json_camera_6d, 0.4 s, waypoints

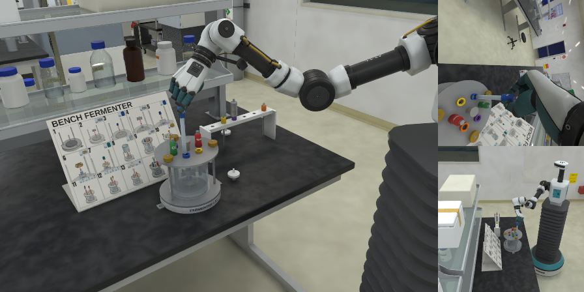R -103 -102 1038, -40 74 53, -27 46 -85, 6, tips 16 32 124, 16 60 125, 7 45 62, -10 43 56, -22 42 51. Base. Camera 710, -4 -89 -46
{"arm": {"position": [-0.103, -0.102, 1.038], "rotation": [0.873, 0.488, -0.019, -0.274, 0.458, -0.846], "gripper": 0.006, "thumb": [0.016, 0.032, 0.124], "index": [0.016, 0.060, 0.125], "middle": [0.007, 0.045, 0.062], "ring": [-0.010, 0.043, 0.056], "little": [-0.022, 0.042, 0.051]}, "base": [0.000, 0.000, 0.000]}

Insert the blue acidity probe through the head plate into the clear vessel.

{"arm": {"position": [-0.103, -0.094, 1.042], "rotation": [0.874, 0.486, -0.019, -0.274, 0.459, -0.845], "gripper": 0.000, "thumb": [0.020, 0.060, 0.112], "index": [0.021, 0.032, 0.111], "middle": [0.007, 0.045, 0.063], "ring": [-0.010, 0.043, 0.056], "little": [-0.022, 0.042, 0.051]}, "base": [0.000, 0.000, 0.000]}
